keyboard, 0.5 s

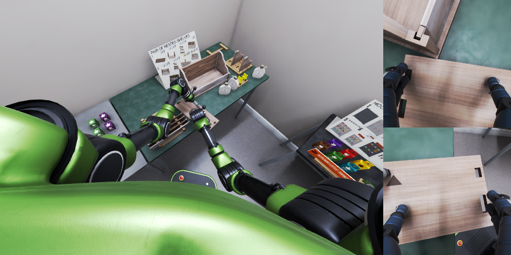R 78 826 450, 41 89 19, 67 -15 -73, 126, tips 0 -74 145, 12 71 147, -12 72 147. L 0 830 617, 15 93 35, 76 11 -64, 126, tips 0 75 144, 12 -71 147, -12 -71 147. Base. Camera 861, 0 91 42, 100 0 0

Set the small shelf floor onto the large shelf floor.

R> a1 r15 s1 i3 q1 j1 x2 thumb 0 -4 -1 L> a1 r15 e1 l3 x4 thumb 0 6 -1
